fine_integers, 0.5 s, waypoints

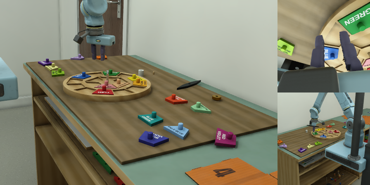R 502 14 850, 6 6 -100, 62 -79 -1, 25. Base. Camera -7 -1178 1126, 49 82 -31, 86 -50 4
50202,1418,84964,-29353,-10176,-1173,2535,0,0,0

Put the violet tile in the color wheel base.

41441,19911,84972,-30007,-8792,-449,2535,-1,-1,0
